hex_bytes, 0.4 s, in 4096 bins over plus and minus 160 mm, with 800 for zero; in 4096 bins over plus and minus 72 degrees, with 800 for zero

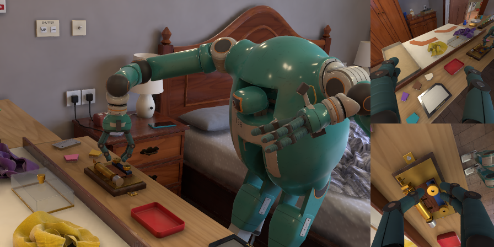R -186 563 1342, 0 100 -1, 96 0 26, 30, tips 0 -24 146, 12 23 147, -12 23 146. L 195 323 932, -91 41 -8, -1 17 99, 126, tips 0 75 145, 12 -74 147, -12 -74 147. Base. Camera 630, 2 31 95, 100 -7 0

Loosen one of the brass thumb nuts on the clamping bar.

80C80081D8017FEDB5C31800800800800800800800800800800800800800800800000800800800800800800800800800800800800
